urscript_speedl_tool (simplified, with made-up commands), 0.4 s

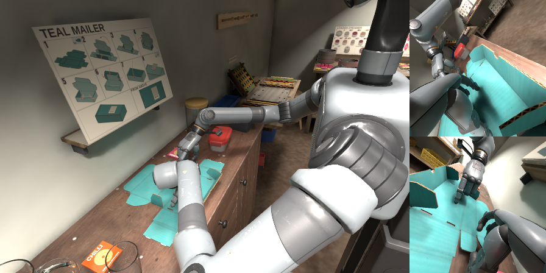R -99 596 818, -17 98 -6, -67 -16 -72, 28, tips 18 15 109, 27 75 109, 6 44 75, -13 40 67. L -113 607 634, -22 96 14, -40 4 -92, 58, tips 14 4 124, 28 -97 125, 6 -44 69, -13 -41 61. Base. Camera 626, -2 49 87, 100 4 0

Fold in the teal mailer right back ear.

right: speedl(in_tool([0.002, -0.014, 0.055, 0.00, 0.00, 0.00]), a=5)
right: rq_move(194)
right: set_thumb([0.001, 0.006, -0.003])
right: set_index([-0.001, -0.008, -0.003])
right: set_middle([0.000, 0.000, -0.002])
right: set_ring([0.000, 0.001, -0.001])
left: speedl(in_tool([0.000, 0.000, 0.000, 0.00, 0.00, 0.00]), a=5)
left: rq_move(101)
left: set_thumb([0.000, 0.008, -0.002])
left: set_index([0.000, -0.003, -0.001])
left: set_middle([0.000, 0.000, 0.002])
left: set_ring([0.000, 0.000, 0.003])
set_base([0.000, 0.000, 0.000])
